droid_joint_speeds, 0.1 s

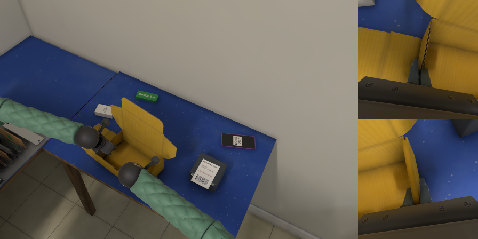R joints 76 39 -99 120 -140 80 -88, 699 -72 24, 52 -2 -86, -5 -100 -1, 9. L joints 66 49 -87 120 41 -76 74, 716 163 18, 48 -2 -88, -5 -100 0, 2. Torso joints 660. Base. Camera 247 -460 1154, 53 33 -78, 57 -82 5

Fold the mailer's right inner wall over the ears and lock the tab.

[0.00, 0.00, 0.00, -0.01, 0.00, -0.01, 0.00, 0.95, 0.00, 0.00, 0.00, -0.01, 0.00, 0.00, 0.00, 1.00, -0.001, 0.000, 0.000, 0.00]
